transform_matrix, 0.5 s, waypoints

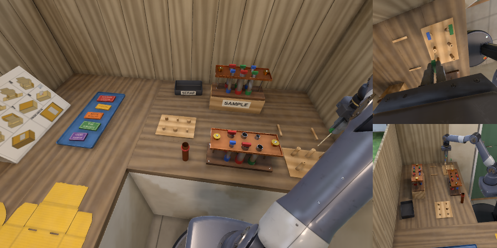R 517 -342 215, 0 1 -100, -100 -3 0, 9. Base. Camera 19 165 702, 66 11 -74, 17 -99 0
matrix: 0.027 -1.000 -0.003 0.517 -1.000 -0.027 0.006 -0.342 -0.006 0.003 -1.000 0.215; gripper: 0.009
base: 0.000 0.000 0.000

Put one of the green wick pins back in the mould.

matrix: 0.027 -1.000 -0.004 0.512 -1.000 -0.027 -0.001 -0.313 0.001 0.004 -1.000 0.295; gripper: 0.007
